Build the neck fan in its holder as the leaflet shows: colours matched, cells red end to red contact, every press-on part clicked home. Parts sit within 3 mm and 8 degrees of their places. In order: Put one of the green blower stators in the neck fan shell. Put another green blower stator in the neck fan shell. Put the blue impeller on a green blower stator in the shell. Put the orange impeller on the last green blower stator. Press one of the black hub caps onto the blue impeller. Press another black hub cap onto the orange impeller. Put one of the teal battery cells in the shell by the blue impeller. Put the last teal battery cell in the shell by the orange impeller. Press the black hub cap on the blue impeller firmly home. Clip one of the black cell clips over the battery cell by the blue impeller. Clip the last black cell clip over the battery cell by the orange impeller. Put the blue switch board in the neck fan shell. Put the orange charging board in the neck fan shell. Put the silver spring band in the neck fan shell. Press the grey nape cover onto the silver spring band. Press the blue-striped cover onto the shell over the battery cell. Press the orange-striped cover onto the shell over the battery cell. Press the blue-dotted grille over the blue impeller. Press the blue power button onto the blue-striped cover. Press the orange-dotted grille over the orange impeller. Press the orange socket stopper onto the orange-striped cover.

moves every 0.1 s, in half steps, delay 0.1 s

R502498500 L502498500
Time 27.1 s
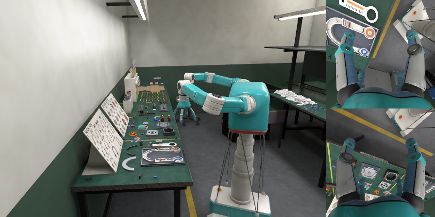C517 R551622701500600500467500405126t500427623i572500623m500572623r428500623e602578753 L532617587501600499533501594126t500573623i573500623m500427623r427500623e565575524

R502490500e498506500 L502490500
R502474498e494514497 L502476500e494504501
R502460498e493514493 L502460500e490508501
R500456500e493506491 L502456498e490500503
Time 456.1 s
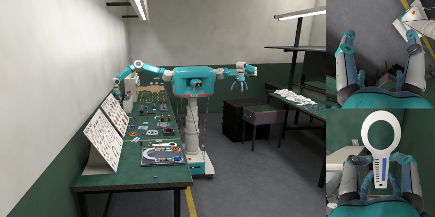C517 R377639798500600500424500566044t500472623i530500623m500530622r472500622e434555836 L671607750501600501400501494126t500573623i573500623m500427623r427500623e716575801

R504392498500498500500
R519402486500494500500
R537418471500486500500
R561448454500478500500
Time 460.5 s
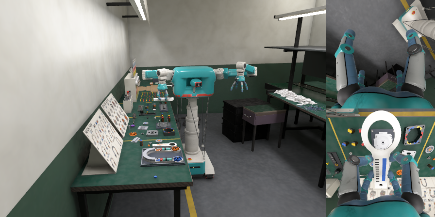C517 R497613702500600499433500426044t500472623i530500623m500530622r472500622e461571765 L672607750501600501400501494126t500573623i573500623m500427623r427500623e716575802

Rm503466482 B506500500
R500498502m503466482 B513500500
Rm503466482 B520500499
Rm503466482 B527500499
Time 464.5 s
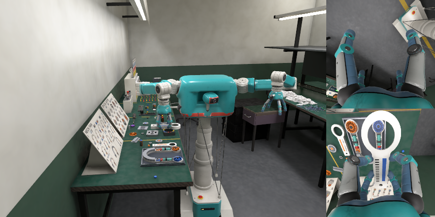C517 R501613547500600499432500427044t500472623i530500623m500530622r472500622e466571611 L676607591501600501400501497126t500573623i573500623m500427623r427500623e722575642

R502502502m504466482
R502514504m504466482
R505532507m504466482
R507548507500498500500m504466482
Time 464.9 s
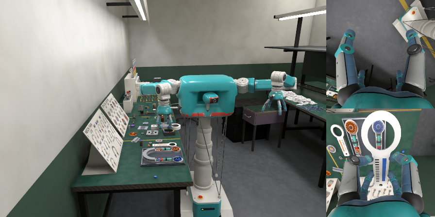C517 R501616547500600499432500427044t500472623i530500623m500530622r472500622e465573611 L676607591501600501400501497126t500573623i573500623m500427623r427500623e722575642

R509556507m504466482r531500484
R509558509500498498500m504466482
R509558509m504466482
R507558507498498498500m504466481
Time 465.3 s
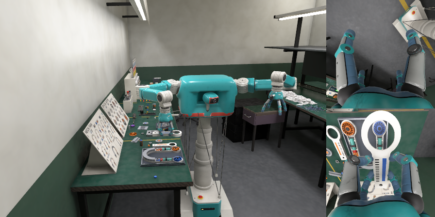C517 R503628549501600499433500426044t500472623i530500623m500530622r472500622e464579612 L676607591501600501400501497126t500573623i573500623m500427623r427500623e722575642

R507560507m504466481
R504560504m504466481
R504560502m504466481
R502560502m504466481
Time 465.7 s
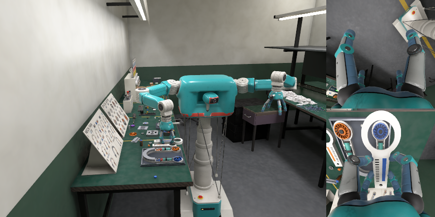C517 R504642549502600499433500426044t500472623i530500623m500530622r472500622e464585612 L676607591501600501400501497126t500573623i573500623m500427623r427500623e722575642

R500562502m504466481
R498560502i465500481m504466481
R500554500m504466481
R500542502m504466482
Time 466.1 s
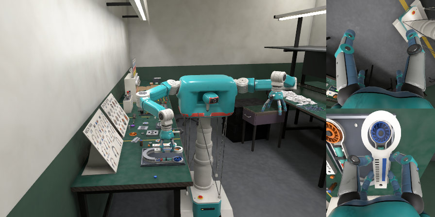C517 R504657550502600499433500426044t500472623i530500623m500530622r472500622e465592612 L676607591501600501400501497126t500573623i573500623m500427623r427500623e722575642

R500526502m504466482
R500516502m504466482
R500506500m504466482
R500502502m504466482
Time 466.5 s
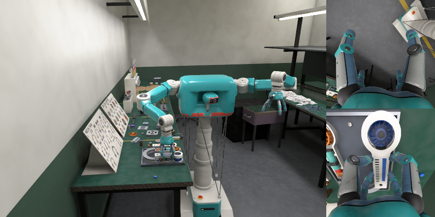C517 R504662549502600499433500426044t500472623i530500623m500530622r472500622e466594612 L676607591501600501400501497126t500573623i573500623m500427623r427500623e722575642

Rm504466482
R500498502m505466482
Rm505466482
Rm505466482
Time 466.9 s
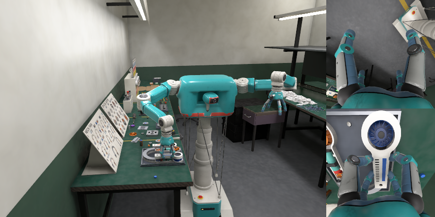C517 R504662550502600499433500426044t500472623i530500623m500530622r472500622e466594612 L676607591501600501400501497126t500573623i573500623m500427623r427500623e722575642

Rm505466482
Rm505466482
Rm505466482r531500485
Rm505466482
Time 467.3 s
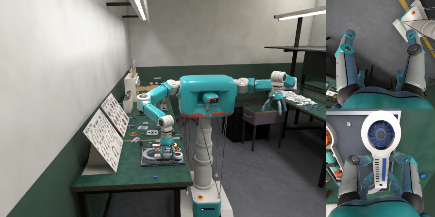C517 R504662550502600499433500426044t500472623i530500623m500530622r472500622e466594612 L676607591501600501400501497126t500573623i573500623m500427623r427500623e722575642

Rm505466482
R502496500m505466482
Rm505466482
Rm505466482
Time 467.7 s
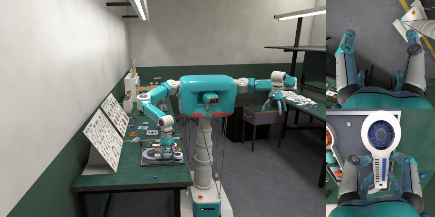C517 R504662549502600499433500426044t500472623i530500623m500530622r472500623e466594612 L676607591501600501400501497126t500573623i573500623m500427623r427500623e722575642

Rm505466482
Rm505466482
R500498500502500500500m505466482
R502498496510498501500m505466482
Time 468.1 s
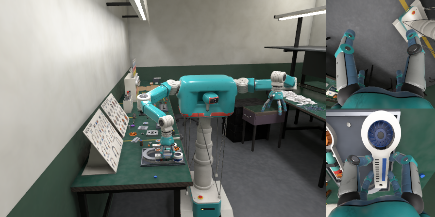C517 R504662549502600499433500426044t500472623i530500623m500530622r472500623e466594611 L676607591501600501400501497126t500573623i573500623m500427623r427500623e722575642

R503496492520498502500m505466482
R503500492520500502500m505466482
R500506498516500502500m505466482
R500506502m505466482
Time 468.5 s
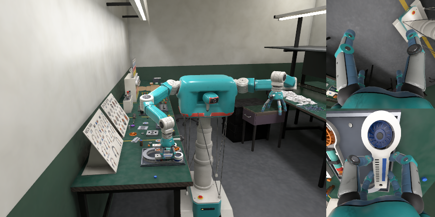C517 R505663548500599513434510426044t500472623i530500623m500530622r472500623e474595607 L676607591501600501400501497126t500573623i573500623m500427623r427500623e722575642

R502500502502500500500m505466482
R502498504m505466482
R499498506m505466482r530500485
R497500508494500499500m505466482
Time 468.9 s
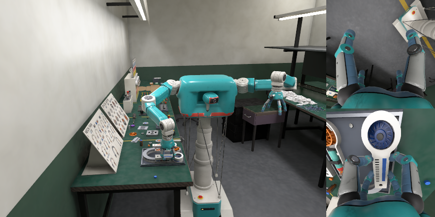C517 R505664549500599514434511426044t500472623i530500623m500530622r472500623e474596606 L676607591501600501400501497126t500573623i573500623m500427623r427500623e722575642

R499502506488500499500m505466482
R499504506482500498500m505466481
R499506506480500498500m505466481
R500506504486500499500m505466481
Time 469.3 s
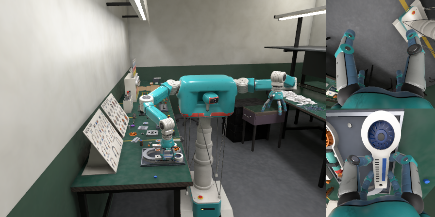C517 R505665550501600502434502425044t500472623i530500623m500530622r472500623e468596610 L676607591501600501400501497126t500573623i573500623m500427623r427500623e722575642

R498506500m505466481
Rm505466481
R500502500m505466481
Rm505466481
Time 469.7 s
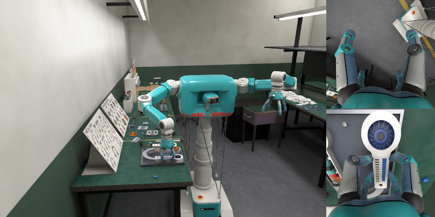C517 R505666549501600500434501425044t500472623i530500622m500530622r472500623e467596611 L676607591501600501400501497126t500573623i573500623m500427623r427500623e722575642

Rm505466482
Rm505466482
Rm505466481
Rt501520491i471500486m502472487r525500489
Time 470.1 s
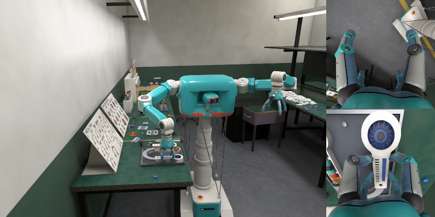C517 R505666549501600500434501425044t500472623i530500622m500530622r472500623e467596611 L676607591501600501400501497126t500573623i573500623m500427623r427500623e722575642

Rt500508497i488500496m502488496r510500497
R500498502t500499500i501500500m500501500r499500500
Rt500498500i502500500m500502500r498500500
Rt500497500i502500500m500502500r497500500
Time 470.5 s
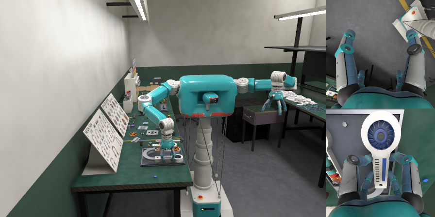C517 R505666549501600500434501425049t500470623i532500623m500532623r469500623e467596611 L676607591501600501400501497126t500573623i573500623m500427623r427500623e722575642

Rt500497500i503500500m500503500r497500500
Rt500494500i505500500m500506500r494500500
Rt500494500i506500500m500506500r494500500
Rt500496500i503500500m500503500r496500500
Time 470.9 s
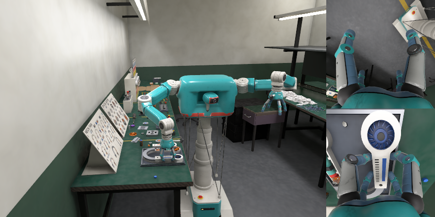C517 R504667549501600500434501425057t500465623i535500623m500536623r465500623e467596611 L676607591501600501400501497126t500573623i573500623m500427623r427500623e722575642

Rt500499500i501500500
hold
hold
hold
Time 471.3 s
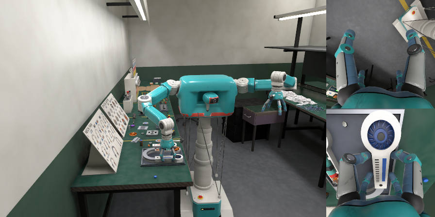C517 R505667549501600500434501425061t500463623i538500623m500538623r463500623e467596611 L676607591501600501400501497126t500573623i573500623m500427623r427500623e722575642

R500494500
R500490502
R500482502
R500472502500502500500
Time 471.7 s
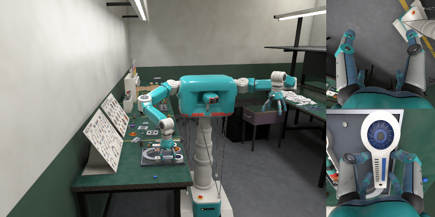C517 R504666549501600500434501425061t500463623i538500623m500538623r463500623e467596611 L676607591501600501400501497126t500573623i573500623m500427623r427500623e722575642

R500472502500522500500
R498476502502544500500
R498480500502554502500
R498482500500556502500
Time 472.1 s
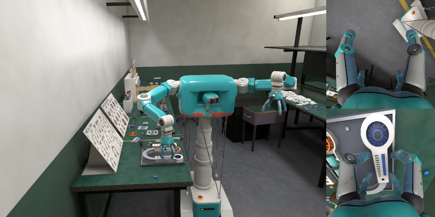C517 R504660549501600500416501445061t500463623i538500623m500538623r463500623e467593611 L676607591501600501400501497126t500573623i573500623m500427623r427500623e722575642

R498482502500558502500
R496482502500556500500
R498482500500546500500
R498486500502534500500
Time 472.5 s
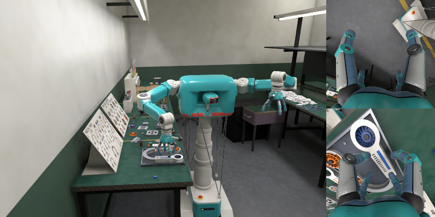C517 R504657549500600500402500478061t500463623i538500623m500538623r463500623e466592611 L676607591501600501400501497126t500573623i573500623m500427623r427500623e722575642

R500490502502522500500
R500494502500514502500
hold
R500496502500502500500
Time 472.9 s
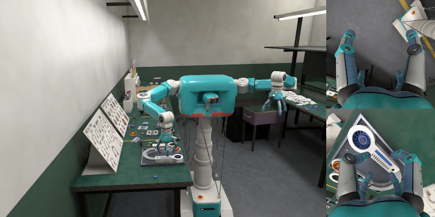C517 R503656549499600500400499493061t500463623i538500623m500538623r463500623e466592611 L676607591501600501400501497126t500573623i573500623m500427623r427500623e722575642

hold
hold
hold
R500504502t500504500i496500500m500496500r505500500
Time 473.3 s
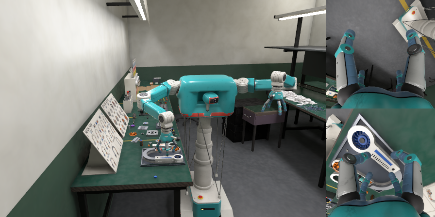C517 R504656549500600501400500494061t500463623i538500623m500538623r463500623e466592611 L676607591501600501400501497126t500573623i573500623m500427623r427500623e722575642

R500510502
R500512502t500505500i495500500m500496500
R500510502i496500500m500496500r503500500
R500512502i496500500r504500500
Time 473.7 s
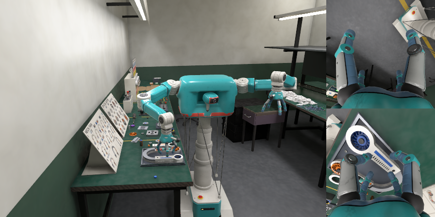C517 R504658549500600501400500494053t500468623i533500623m500534623r467500623e467593611 L676607591501600501400501497126t500573623i573500623m500427623r427500623e722575642

R500512502t500508498i489500497m500489497r512500497
R500512502t500502500i497500500m500497500r503500500
R500510500t500499501i502500501m500501501r498500501
R500508500m500504502
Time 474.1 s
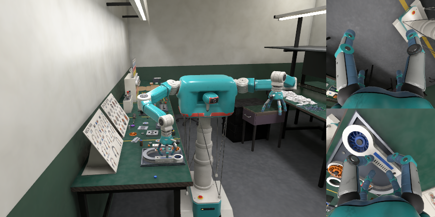C517 R503661549500600501400500494042t500472622i527500622m500528622r474500622e467595611 L676607591501600501400501497126t500573623i573500623m500427623r427500623e722575642

R500508502i503500501
R500506502t500499500
R500504502
hold
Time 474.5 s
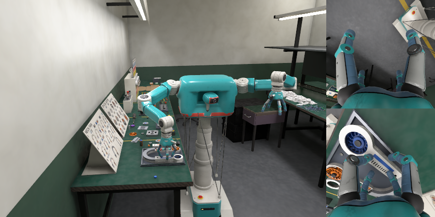C517 R503663549500600501400500494048t500469623i531500623m500531623r470500623e467595611 L676607591501600501400501497126t500573623i573500623m500427623r427500623e722575642

L500498502
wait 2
R500510502
R500516502t500499500
R500522502
R498528502
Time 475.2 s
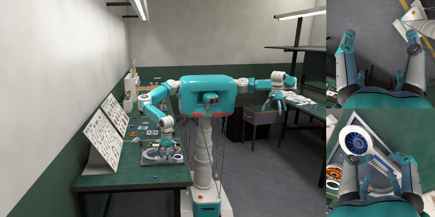C517 R504663549500600500400500494048t500470622i531500623m500532622r470500623e467596611 L676607591501600501400501497126t500573623i573500623m500427623r427500623e722575642

R498530502t500498501
R500532502
hold
Rt500500501i496500499m500498501r504500499
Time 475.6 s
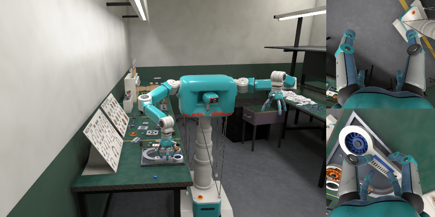C517 R504664549500600500400500494048t500470622i531500623m500532622r470500623e468596611 L677607592501600501400501497126t500573623i573500623m500427623r427500623e722575642

Rt500504499i491500497m500492499r509500497
R498530502t500508498i486500495m500487497r514500495
R498522502
R496512502502502500500t500506499i495500498m500488498r505500498
R492504501i502500501m500496500r498500501
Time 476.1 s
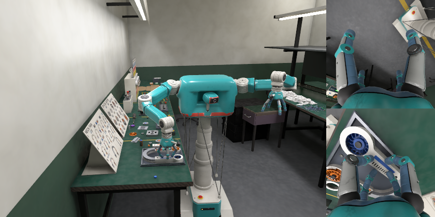C517 R505664549501600500400501493035t500474620i518500619m500523619r482500619e468596611 L677607591501600501400501497126t500573623i573500623m500427623r427500623e722575642

R492496503t500494503i513500504m500509504r487500504
Rt500493503r487500504
Rt500492503
Rm500507502
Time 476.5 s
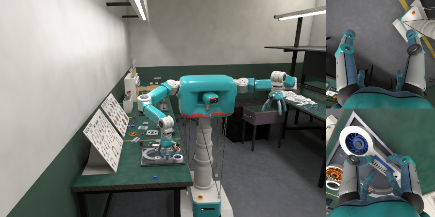C517 R504664549500600500400500494042t500471622i528500622m500526622r472500622e467596611 L676607591501600501400501497126t500573623i573500623m500427623r427500623e722575642

Rt500495502m500506502
R500500502t500491501i505500500m500510501r495500500
R500494502t500486501i508500500m500515501r492500500
R500484502t500486500m500516500
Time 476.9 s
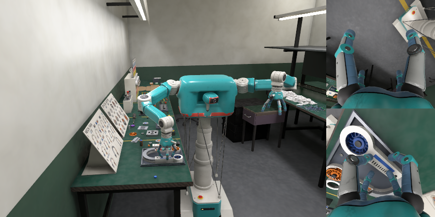C517 R504663549500600501400500494059t500462624i534500623m500535623r466500623e467595611 L676607591501600501400501497126t500573623i573500623m500427623r427500623e722575642

R498452504t500495499m500509500
R499426512500496500500t500503499m500500499
R494436538498476500500m500496500
R490466563500456500500t500504500
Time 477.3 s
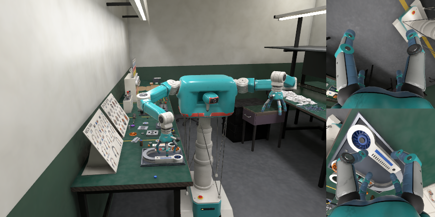C517 R503652552500600500401500487069t500459623i538500623m500541623r462500623e463589613 L676607591501600501400501497126t500573623i573500623m500427623r427500623e722575642

R484488581500446500500m500497500
R486496585500442500500
R486498587500440500500
R486498585502442500500
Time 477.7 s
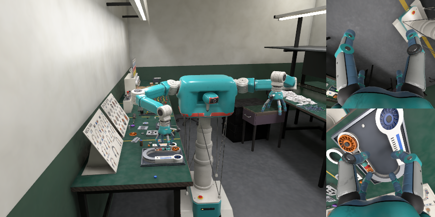C517 R500650567500600499412499452064t500461623i538500623m500539623r462500623e452586624 L676607591501600501400501497126t500573623i573500623m500427623r427500623e722575642

R487498571502454500500
R493498552500466498500
R495500532500480498500
R498498516502490500500
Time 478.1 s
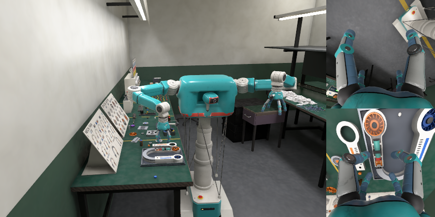C517 R498650581500600499432500427064t500461623i538500623m500539623r462500623e447583632 L676607591501600501400501497126t500573623i573500623m500427623r427500623e722575642

R499498506
R500498502500498500500
hold
hold
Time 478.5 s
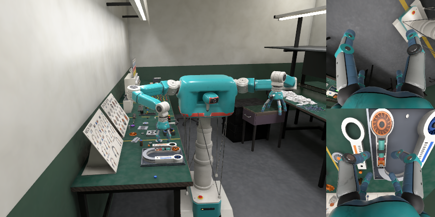C517 R498651582500600500434500425064t500461623i538500623m500539623r462500623e446583633 L676607591501600501400501497126t500573623i573500623m500427623r427500623e722575642

R500498502 B499500501
L500498500 B490500501
B476500501
B464501494
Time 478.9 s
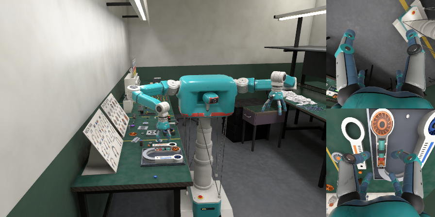C517 R499651583500600500435500424064t500461623i538500623m500539623r462500623e447583635 L677608594501600502400501495126t500573623i573500623m500427623r427500623e723575649

B460502491
B464502492
B478502493
hold
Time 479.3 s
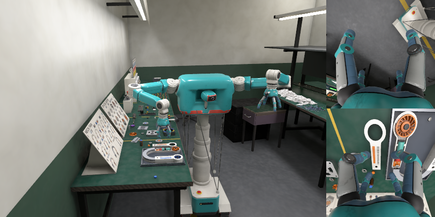C517 R498650600500600499435499424064t500461623i538500623m500539623r462500623e446583650 L676607611501600500400501496126t500573623i573500623m500427623r427500623e722575661

hold
hold
hold
hold
